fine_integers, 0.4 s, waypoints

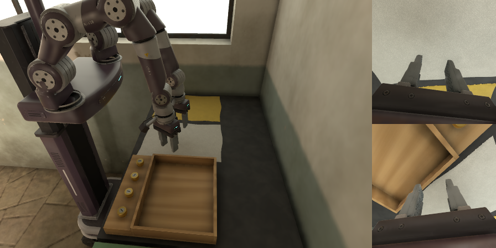R 400 -161 102, 5 0 -100, -82 57 -4, 47. L 413 28 66, 4 -2 -100, -94 34 -5, 47. Base. Camera 542 -785 687, -10 79 -61, 99 11 -2
39977,-16124,10228,-14413,27410,-364,4691,41314,2838,6569,-17895,25523,-654,4698,0,0,0

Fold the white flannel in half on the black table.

42160,-11036,7349,-19942,24104,-80,4694,42869,6840,5593,-21899,22537,136,4697,3,-11,1
